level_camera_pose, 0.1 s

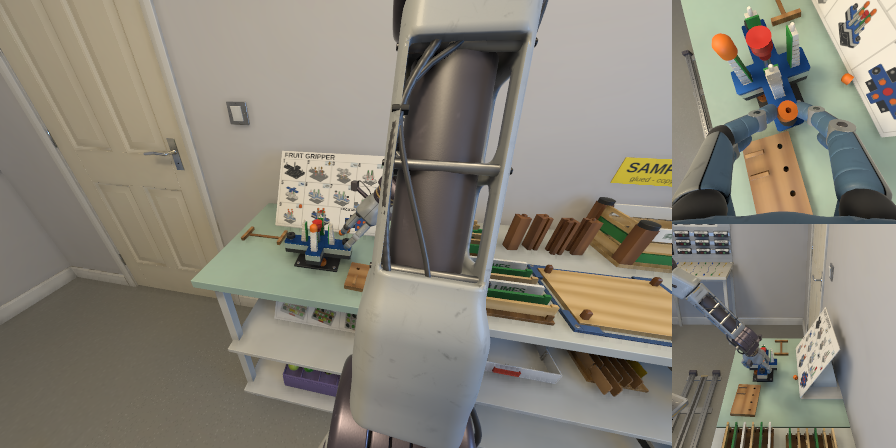R 45 384 592, -48 84 26, 51 3 86, 16, tips 18 -13 146, 18 19 151, -18 49 147, -18 -49 147. Base. Head -52 31. Camera 511, 0 51 86, 100 0 0
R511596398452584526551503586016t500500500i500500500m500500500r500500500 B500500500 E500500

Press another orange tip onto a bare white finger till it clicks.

R513598401448584518567527569001t500507497i500488496
